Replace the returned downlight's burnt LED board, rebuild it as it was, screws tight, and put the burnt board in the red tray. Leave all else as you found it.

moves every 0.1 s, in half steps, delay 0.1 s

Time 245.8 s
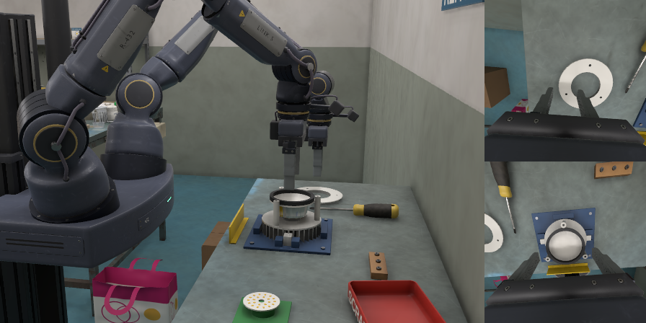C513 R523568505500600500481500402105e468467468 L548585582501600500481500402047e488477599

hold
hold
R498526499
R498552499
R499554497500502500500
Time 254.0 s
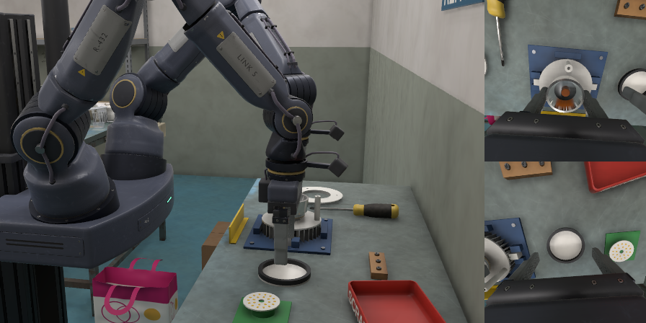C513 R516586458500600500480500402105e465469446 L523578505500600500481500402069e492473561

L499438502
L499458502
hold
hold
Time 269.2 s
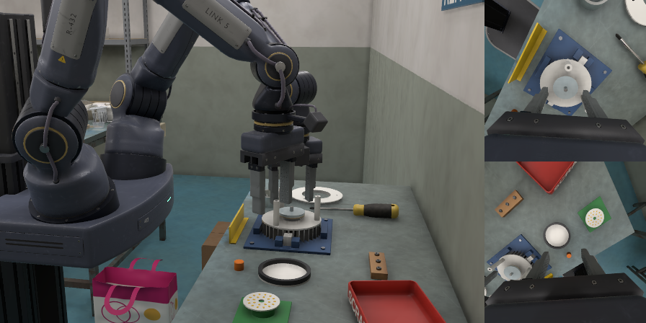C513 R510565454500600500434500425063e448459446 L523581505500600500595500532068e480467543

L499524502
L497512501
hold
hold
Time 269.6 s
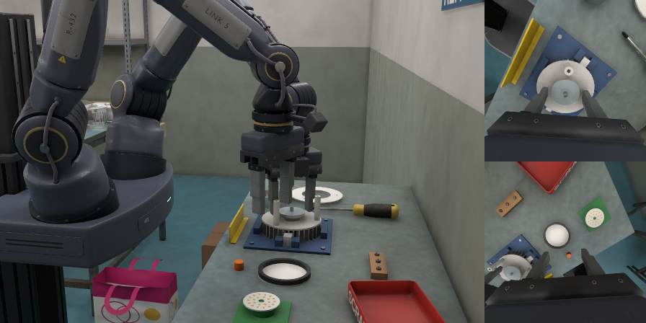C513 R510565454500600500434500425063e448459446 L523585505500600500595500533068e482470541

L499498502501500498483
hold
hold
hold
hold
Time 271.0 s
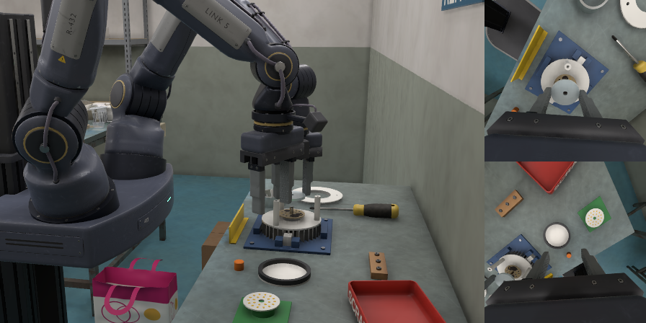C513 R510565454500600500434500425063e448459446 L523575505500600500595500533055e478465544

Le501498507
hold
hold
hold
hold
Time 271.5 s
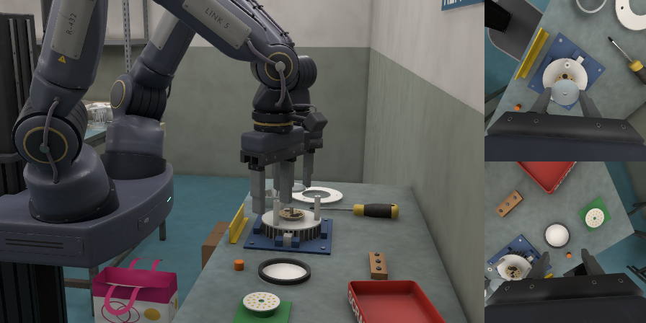C513 R510565454500600500434500425063e448459446 L523572505500600500595500533055e477464546

L499482506500506500500
L500466515500516500500
L504468530498534499500
R499498506500498500505 L505484546500552500500
R505498527500492500500 L509492566500572500500
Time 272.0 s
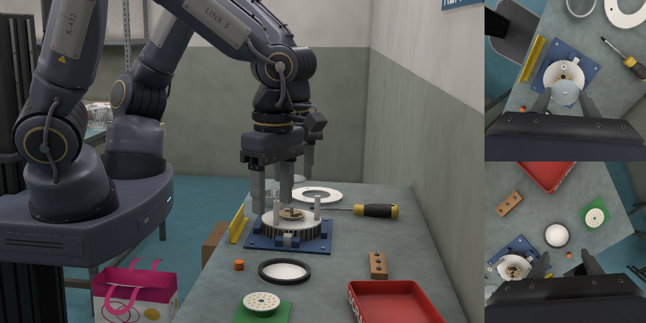C513 R510565454500600500434500425063e448459446 L524567508501600500598499521055e476462550

R512498554500484500500 L509494575500584500500
R520496586500476500500 L511496582500592500500
R525494604500470500500 L511496580502592501500
R529494615501466498500 L511496580502594501500
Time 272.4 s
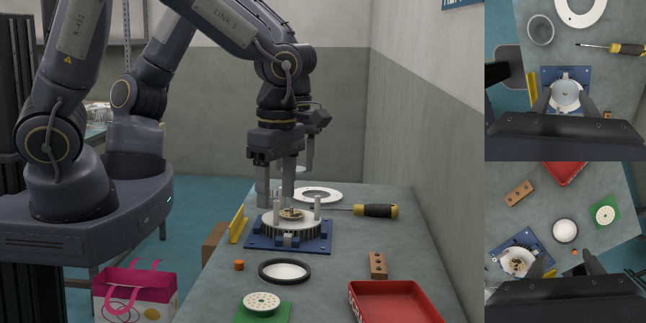C513 R513565464500600500442500419068e451459450 L526566523501600500593499464055e477461564

R527494614501466498500 L511496580500592500500
R527494614500466500500 L511496582500594500500
R527494609500466500500 L511494582502594501500
R524498595500470500500 L510494578502592501500
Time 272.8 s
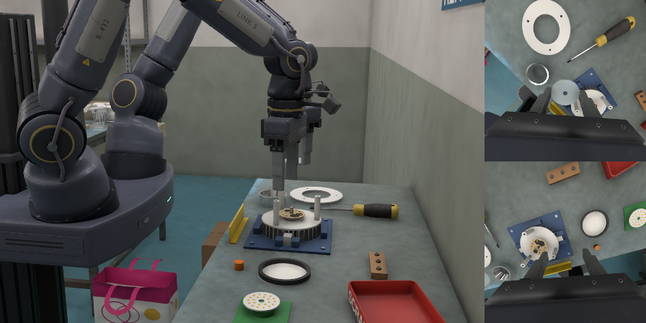C513 R520563490500600500466500406068e462463462 L529566541500600500544500410055e476461580

R517500572501478498500 L511496571500586500500
R510512549501486498500 L507496561500572500500
R505520527500492500500 L504496544500552500500
R502522510 L501498522503530499500
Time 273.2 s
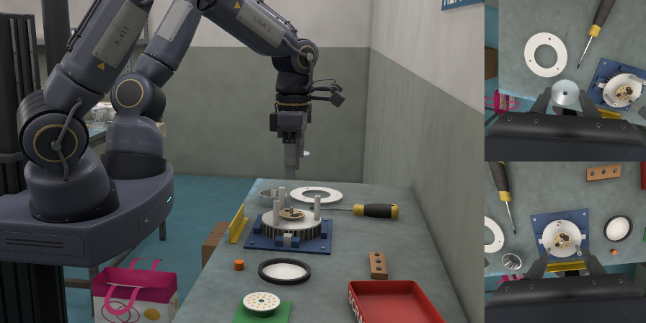C513 R523564503500600500479500402068e466465467 L531565554500600500494500400055e474462586

R499514502
R496508498503500499500 L499498497500502500500
R496504498
L498498499
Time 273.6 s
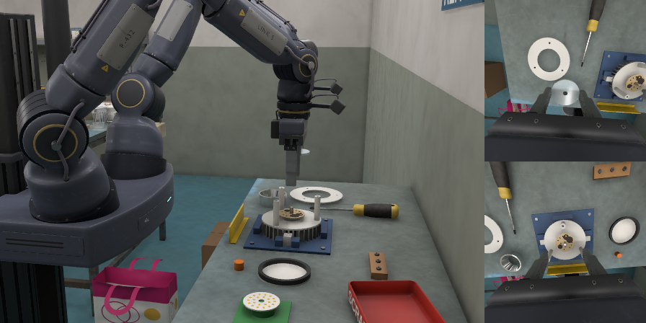C513 R523568505500600500481500402068e468467468 L532565557500600500481500402055e474462588

hold
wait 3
R498500499 L497498497
hold
hold
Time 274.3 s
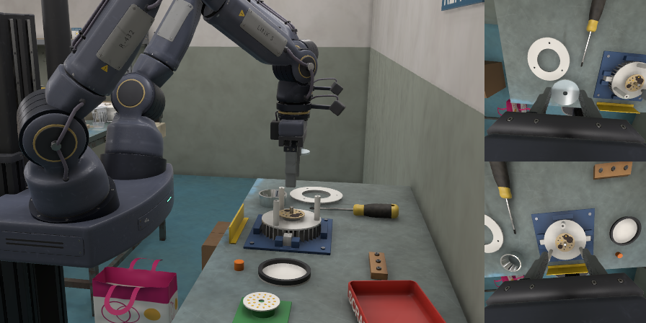C513 R523568505500600500481500402068e468467468 L532565557500600500481500402055e474462588

hold
R497526501
R496554500e528524506
R496572500e535532510
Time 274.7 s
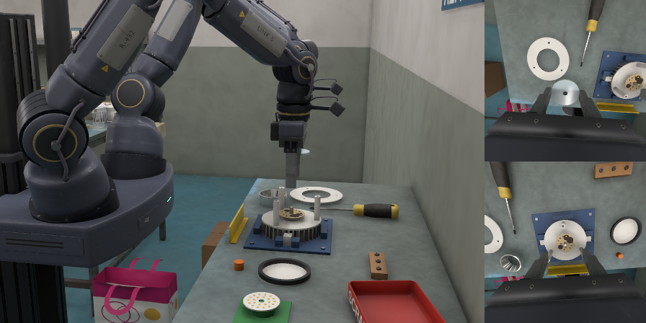C513 R523570505500600501481501402068e469468469 L531565557500600500481500402055e474462588

R497574501e534532511
R498560499
R498536499
R496516498
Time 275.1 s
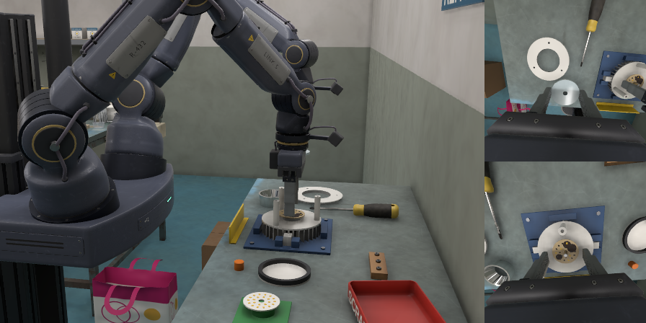C513 R523585505500600500481500402068e475474471 L532565557500600500481500402055e474462588

hold
hold
R498498499500500500485
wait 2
R498498499
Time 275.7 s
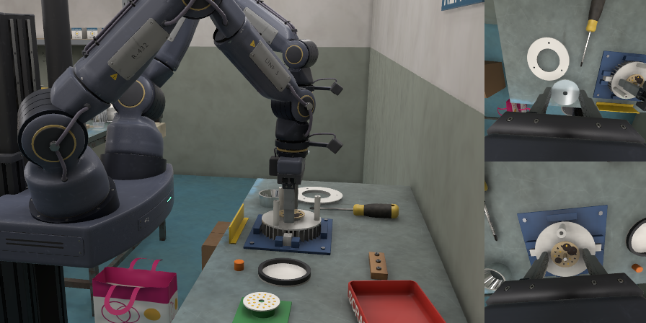C513 R523587505500600500481500402068e476475472 L531565557500600500481500402055e474462588

hold
hold
R498496499
R498486499500500500496
R498472499
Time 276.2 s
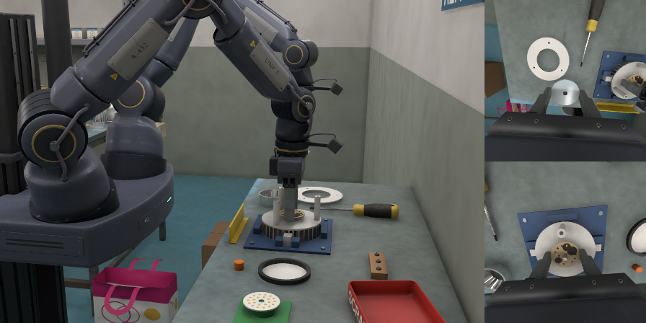C513 R523587505500600500481500402055e476475471 L531565557500600500481500402055e474462588

R498456499
R498444499
R498446499
R498458499
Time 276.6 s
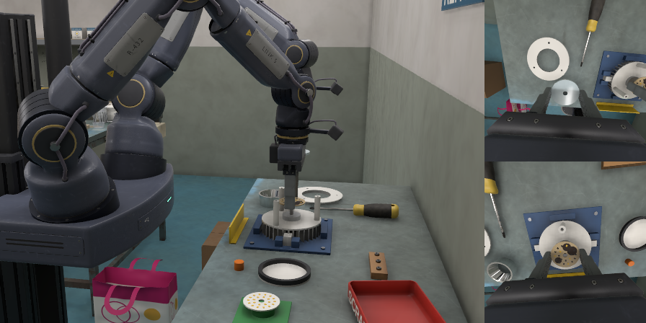C513 R523579505500600500481500402055e472471470 L531565557500600500481500402055e474462588

R498476499
hold
hold
hold
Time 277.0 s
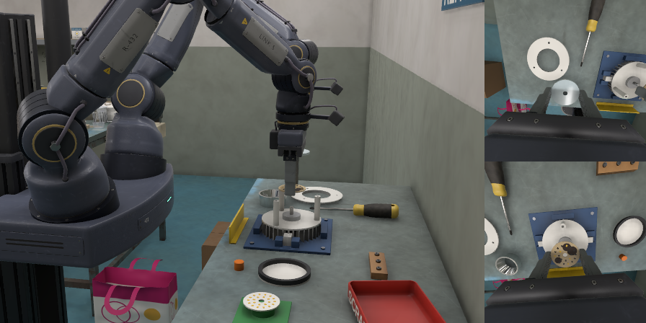C513 R523573505500600500481500402055e470469469 L531565557500600500481500402055e474462588

hold
hold
R498500499
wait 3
R507496470
R519494440
R529492408
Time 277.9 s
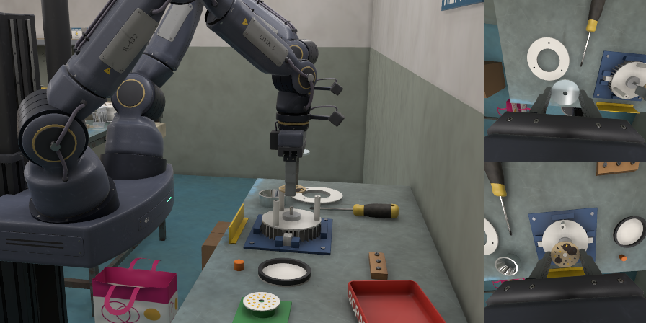C513 R524573504500600500481500402055e470469468 L531565557500600500481500402055e474462588

R536492393
R538492385498502499500
R538492383
R538492385
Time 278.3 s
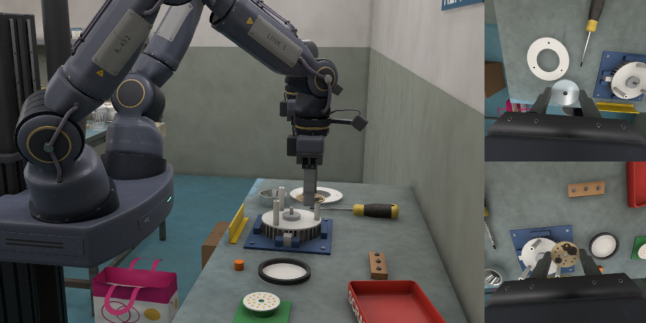C513 R531572483500600500480500402055e470470457 L531565557500600500481500402055e474462588

R538496383
R538504383
R538510383
R538516383
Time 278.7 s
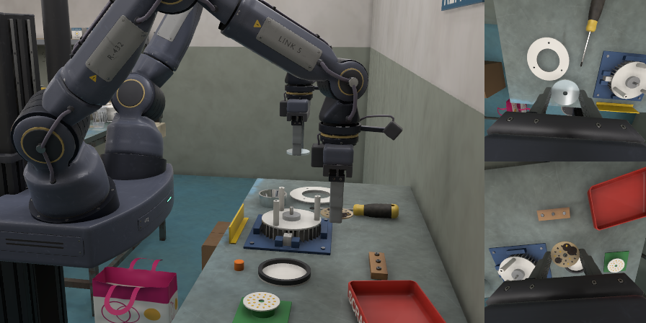C513 R539572459500600500480500402055e472474447 L531565557500600500481500402055e474462588

R539520388
R539526388
R536528393
R528524411
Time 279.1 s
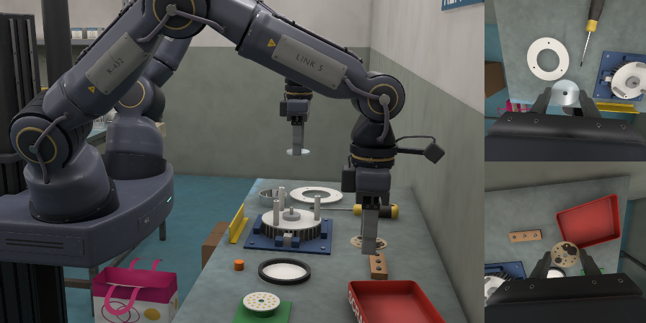C513 R549577432500600500480500402055e478487437 L531565557500600500481500402055e474462588

R520516437
R510508469
hold
R498498499
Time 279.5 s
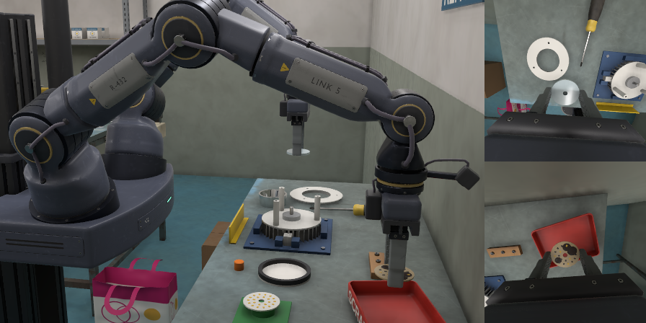C513 R553580421500600500480500402055e481492434 L531565557500600500481500402055e474462588

hold
R498502499
R500522496
R502544492
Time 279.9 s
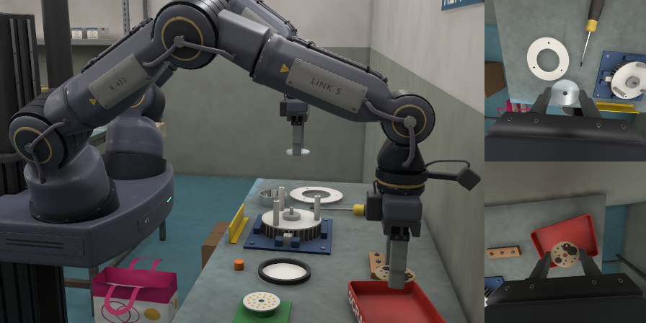C513 R553580421500600500480500402055e481492434 L531565557500600500481500402055e474462588

R503562493
R501564498
R497550501
R497532501500500500510
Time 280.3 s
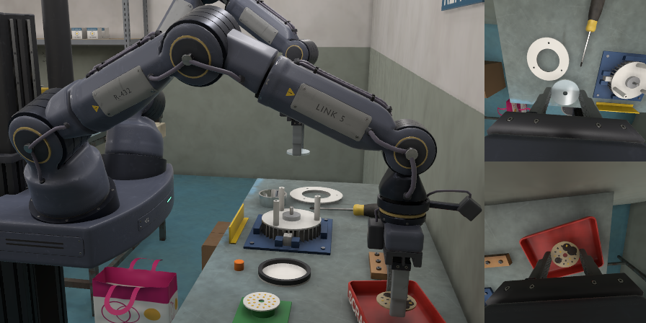C513 R554592420500600500480500402055e484499433 L531565557500600500481500402055e474462588

R497514501500500500509
hold
R497498501
hold
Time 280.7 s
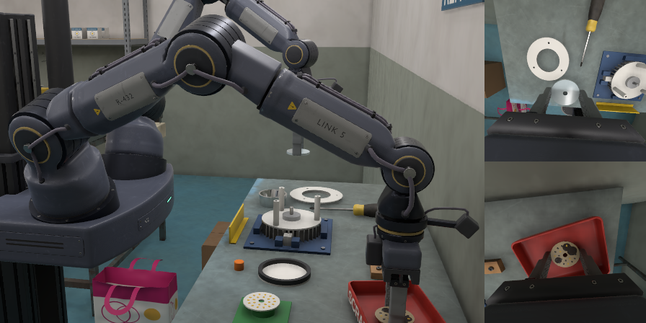C513 R553596420500600500480500402062e485501432 L531565557500600500481500402055e474462588

hold
R500494500
R498474499
R497448501
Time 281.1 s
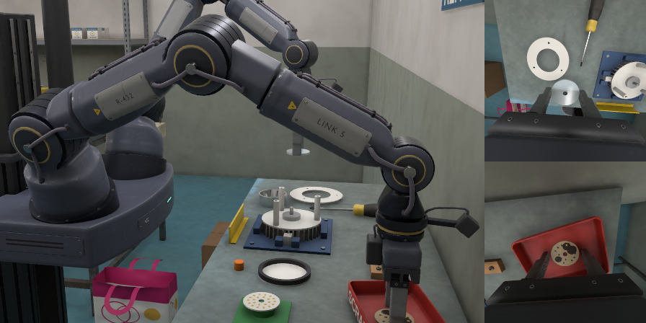C513 R553596420500600500480500402064e485501432 L531565557500600500481500402055e474462588

R492430503
R485426504500500500504
R467438505
R446458508e455446488
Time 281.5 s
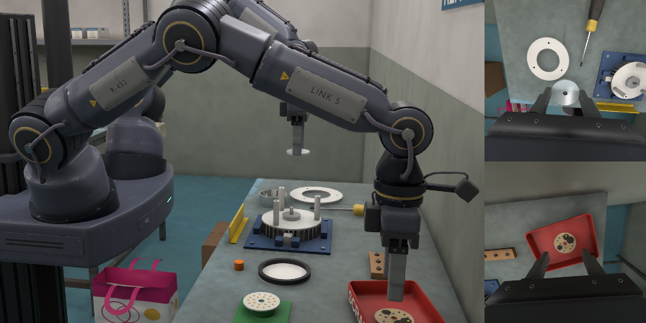C513 R550581420500600500480500402068e479490433 L531565557500600500481500402055e474462588

R420480511e443440485
R401490514e434434489
R391496516
R390498518
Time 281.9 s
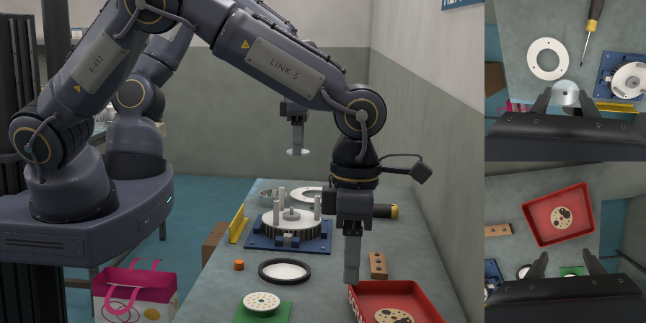C513 R535578422500600500480500402068e469480431 L531565557500600500481500402055e474462588

R389500517
R394500515
R407500514
R429502511
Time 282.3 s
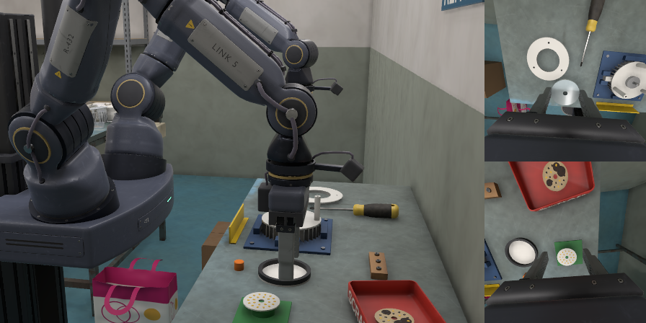C513 R512578425500600500480500402068e455469431 L531565557500600500481500402055e474462588

R457514507
R474522503
R488522503
R495514502
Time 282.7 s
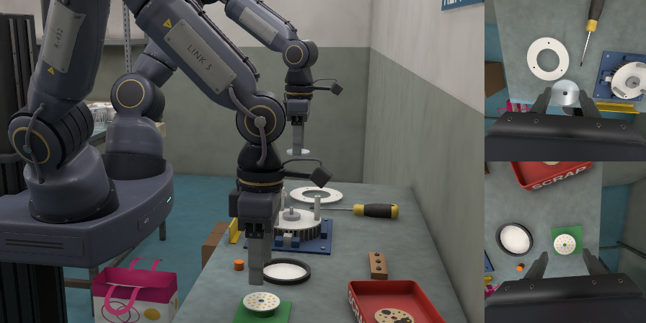C513 R504581427500600500480500402068e450466431 L531565557500600500481500402055e474462588

R497508501
R498504499
R500502500
hold
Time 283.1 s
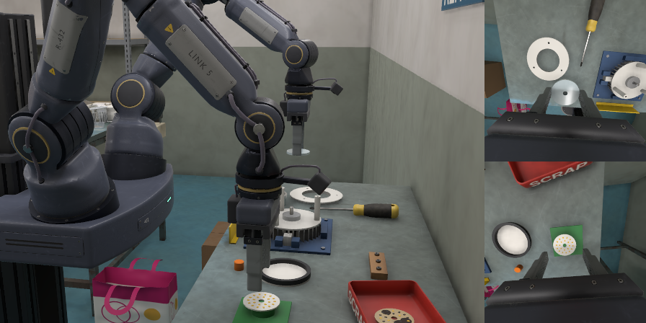C513 R504583427500600500480500402068e451467431 L531565557500600500481500402055e474462588

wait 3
R497498501
hold
R499498502
R499498502
hold
hold
R500516500
R504534502501500498500
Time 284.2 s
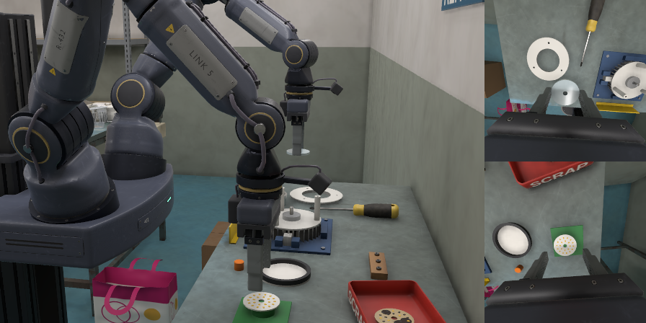C513 R504583427500600500480500402068e451467431 L531565557500600500481500402055e474462588

R502542501
R500540500
R498532499
R498522499
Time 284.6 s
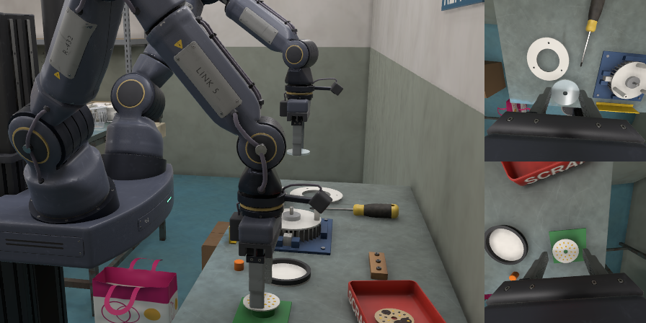C513 R505591427500600500480500402068e456470430 L531565557500600500481500402055e474462588

R499510502
R499502502
hold
R497498501500500500485
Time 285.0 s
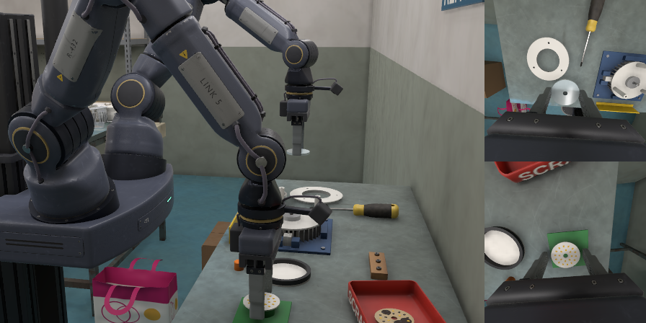C513 R505594427500600500480500402068e459472429 L531565557500600500481500402055e474462588

hold
hold
hold
R500496500500500500497
R500486500
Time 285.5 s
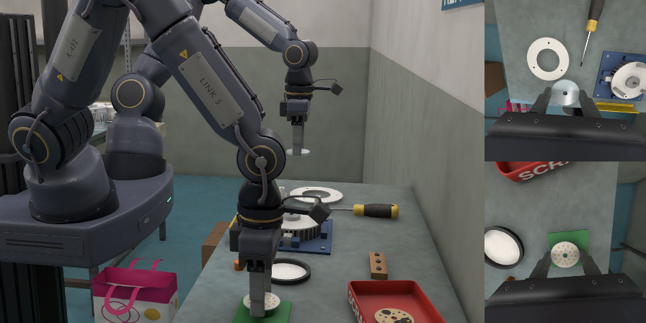C513 R505594427500600500480500402055e458472429 L531565557500600500481500402055e474462588

R500472500
R497464501
R497464501
R497476501
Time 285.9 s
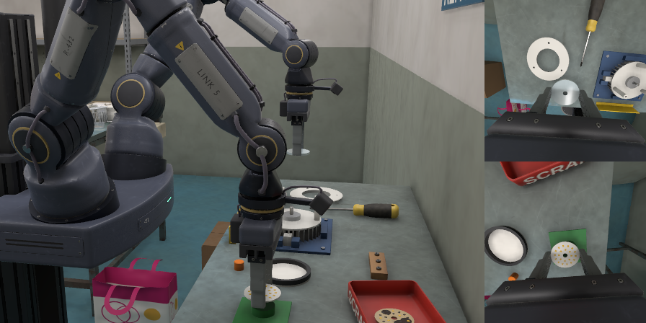C513 R505590427500600500480500402055e456470430 L531565557500600500481500402055e474462588

hold
hold
R498498499
R498494499
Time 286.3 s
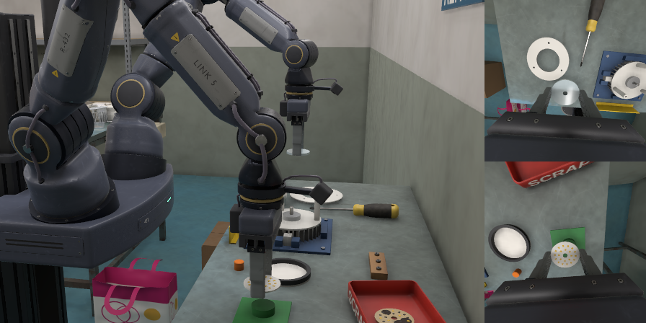C513 R505587427500600500480500402055e454469430 L531565557500600500481500402055e474462588

R498472504
R501448512
R505434527
R509436546
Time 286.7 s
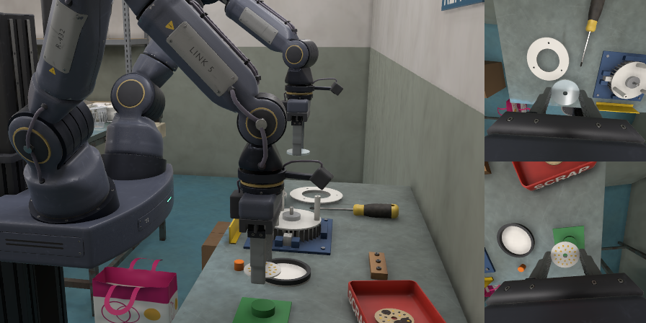C513 R505580428500600500480500402055e451466431 L531565557500600500481500402055e474462588

R516452571
R520470591
R522486605
R522494609
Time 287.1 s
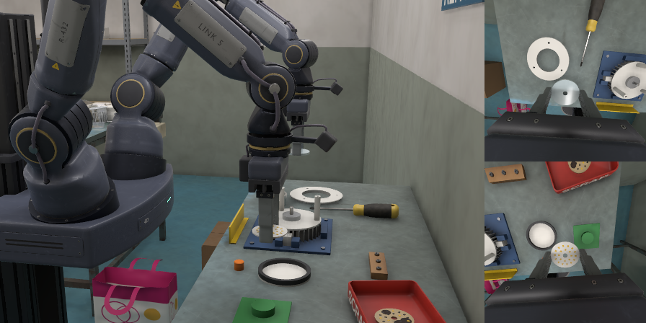C513 R510571447500600500480500402055e450462439 L531565557500600500481500402055e474462588

R523498612
R524500615
R525500613
R524498610
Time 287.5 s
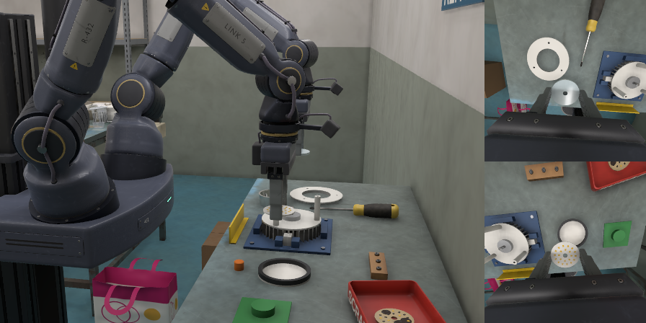C513 R514571468500600500480500402055e456463446 L531565557500600500481500402055e474462588

R524498610
R522500609
R522500605
R521500593
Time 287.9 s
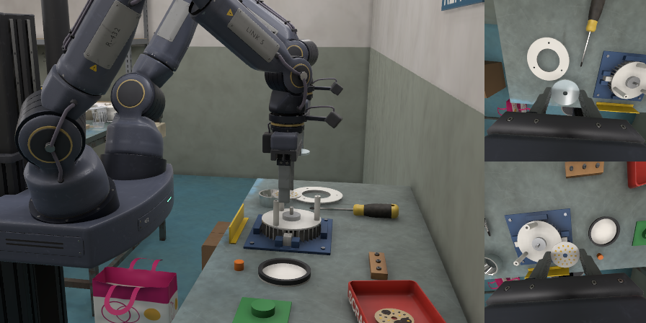C513 R519571491500600500480500402055e464465458 L531565557500600500481500402055e474462588

R516512571
R510526551e531524528
R504538528
R502542510
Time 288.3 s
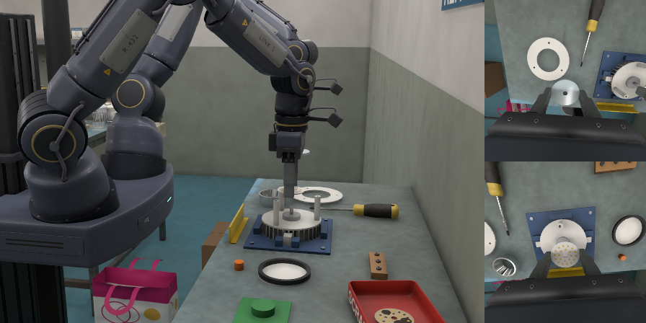C513 R523575505500600500480500402055e470469467 L531565557500600500481500402055e474462588

R500532500
R499516497500498500500
hold
hold
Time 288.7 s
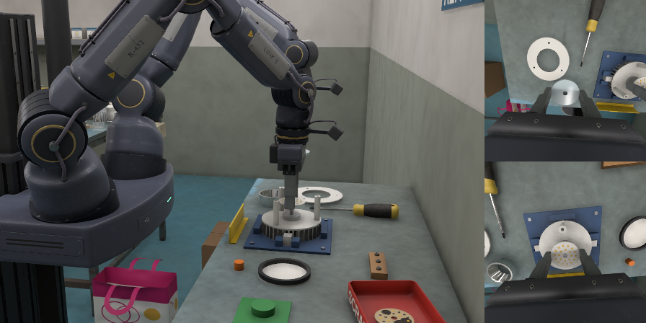C513 R523581505500600500481500402055e474472469 L531565557500600500481500402055e474462588

hold
hold
hold
R496498498
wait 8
R499502497
R499506497
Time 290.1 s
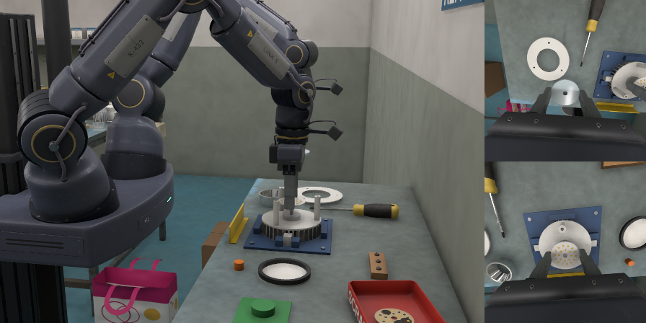C513 R523581505500600500481500402055e474472469 L531565557500600500481500402055e474462588

R499512497
R498514499
R498516499
R498516499
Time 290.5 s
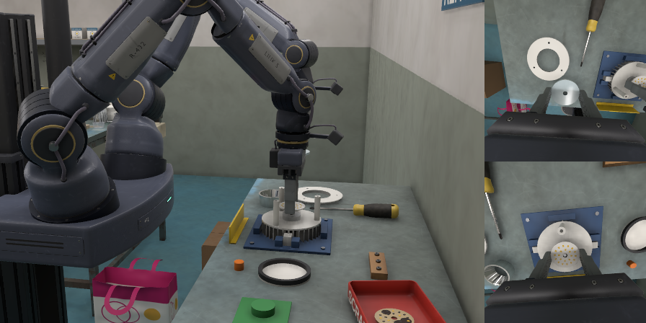C513 R523584505500600500481500402055e475474469 L531565557500600500481500402055e474462588

R498514499
R498514499
R498512499
R497508501
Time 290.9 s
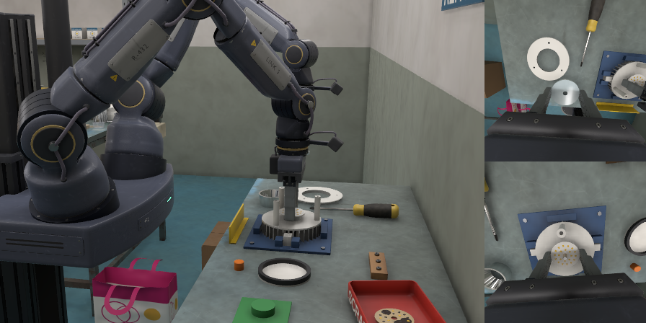C513 R523587505500600500481500402055e476475470 L531565557500600500481500402055e474462588

hold
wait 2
R498500499501500498513
hold
R498500499500500500500
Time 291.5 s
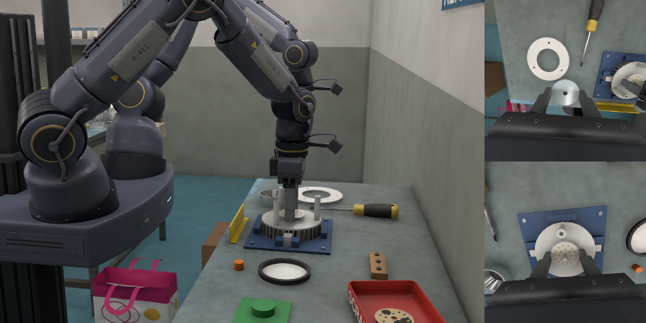C513 R523587505500600500481500402055e477475470 L531565557500600500481500402055e474462588

hold
hold
hold
hold
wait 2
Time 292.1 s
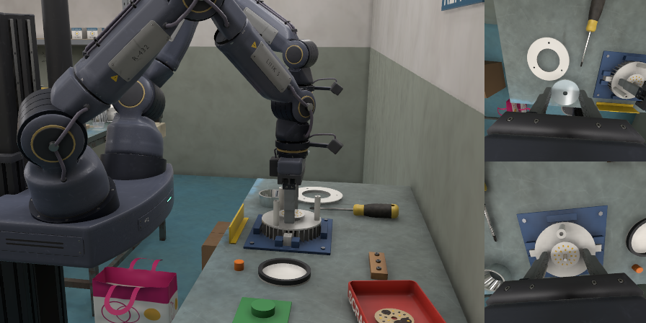C513 R523587505500600500481500402068e477475470 L531565557500600500481500402055e474462588

hold
R498484499
R498456499
R496428498
R494410495
